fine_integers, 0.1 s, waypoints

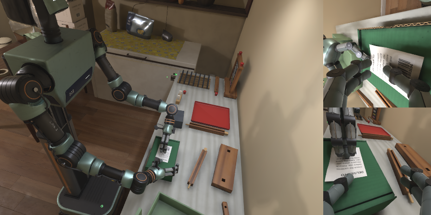R 594 -70 936, 45 80 -40, 89 -36 29, 86, tips 0 -53 145, 12 51 147, -12 51 147. L 552 16 937, 0 -74 -67, 6 67 -74, 20, tips 0 19 146, 12 -18 147, -12 -18 147. Base. Camera 613 -658 1831, -11 75 -65, 97 21 8
59441,-6996,93556,-18120,-14909,-14272,8632,0,-5263,14524,1152,5072,14682,-1152,5085,14655,55163,1639,93710,827,28422,-12693,1995,0,1924,14551,1151,-1774,14660,-1152,-1788,14660,0,0,0

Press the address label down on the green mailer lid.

59190,-7342,92671,-18271,-15302,-14258,9083,0,-5786,14495,1151,5110,14680,-1151,5139,14650,55253,3916,93014,829,28406,-12674,2063,0,1921,14557,1152,-1783,14655,-1151,-1795,14642,-18,-71,-4
